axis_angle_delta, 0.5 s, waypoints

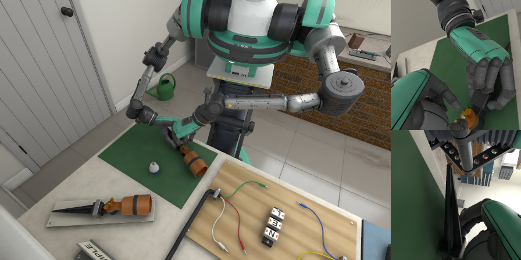R 366 -155 842, 43 66 -61, -83 55 1, 28, tips 10 21 124, 22 65 125, 6 63 124, -10 43 56, -22 42 51. L 397 -121 898, 0 2 -100, -34 94 2, 7, tips 14 -30 124, 16 -60 124, 6 -44 74, -10 -40 66, -21 -39 59. Base. Camera 857 70 1481, -66 -21 -72, -33 94 3

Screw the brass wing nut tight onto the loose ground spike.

right position: -0.3 0.1 0.0; rotation: -0.25 -0.74 0.62 0.5; gripper: 1.0; thumb: 0.8 4.4 -1.7; index: -0.1 -1.8 -0.6; middle: 0.0 -1.7 -0.9; ring: 0.0 0.0 0.0; little: 0.0 0.0 0.0
left position: 0.4 0.1 -0.1; rotation: -0.01 -0.02 1.00 59.4; gripper: 1.0; thumb: 0.0 0.0 0.0; index: 0.0 -0.3 0.1; middle: 0.0 0.0 -0.2; ring: 0.0 0.0 0.0; little: -0.1 0.0 -0.1
base: 0.0 0.0 0.0
